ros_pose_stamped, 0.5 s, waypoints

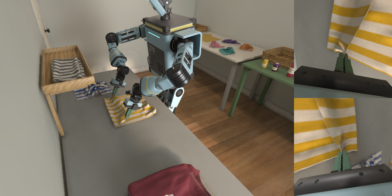R 432 -39 852, 45 1 -89, 89 1 45, 2. L 436 272 855, 45 0 -89, -89 0 -45, 2. Base. Camera 715 1145 1611, -36 -75 -56, -90 44 0
right_pose: {position: {x: 0.4322, y: -0.0392, z: 0.8523}, orientation: {x: 0.682, y: 0.694, z: 0.166, w: 0.159}}
right_gripper: {position: 0.0019}
left_pose: {position: {x: 0.4359, y: 0.2721, z: 0.8552}, orientation: {x: -0.688, y: 0.688, z: -0.166, w: 0.163}}
left_gripper: {position: 0.0019}
base: {forward: 0.0000, left: 0.0000, turn_left: 0.000}

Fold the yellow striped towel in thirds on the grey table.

right_pose: {position: {x: 0.4041, y: -0.0393, z: 0.8377}, orientation: {x: 0.682, y: 0.694, z: 0.166, w: 0.159}}
right_gripper: {position: 0.0000}
left_pose: {position: {x: 0.4075, y: 0.2724, z: 0.8400}, orientation: {x: -0.688, y: 0.687, z: -0.168, w: 0.163}}
left_gripper: {position: 0.0017}
base: {forward: 0.0001, left: 0.0000, turn_left: 0.000}
